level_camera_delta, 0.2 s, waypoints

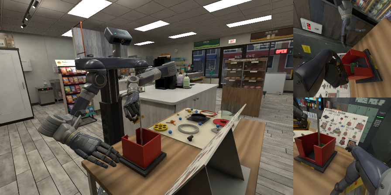R -170 340 467, 46 85 25, 78 -26 -57, 96, tips 15 -33 110, 21 126 110, 4 127 112, -12 127 108, -30 122 87. L -57 249 603, 41 84 -35, 41 18 90, 16, tips 18 -25 107, 17 -67 108, 6 -45 62, -10 -43 56, -22 -42 51. Base. Camera 1314, -1 22 98, 100 4 0

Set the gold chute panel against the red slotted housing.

R500500500t499499499i500500500m500500500r500500500l500501500 L479505474495518495485t500493496i502510496m500500500r500500500l501501500 B500500500
